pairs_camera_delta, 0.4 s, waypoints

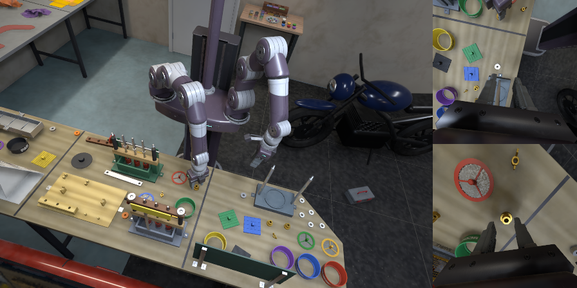R -98 197 1237, -13 63 76, 85 -32 41, 40. L 166 71 1092, -29 57 77, 24 -73 64, 36. Base. Camera 1132, 13 -63 -77

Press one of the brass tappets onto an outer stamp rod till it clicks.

R: position x=+0 y=+8 z=+15 rotation rx=+0.0 ry=+0.0 rz=-0.1 | L: position x=+0 y=+0 z=+0 | base forward=+0 left=+1 turn_left=+0.0
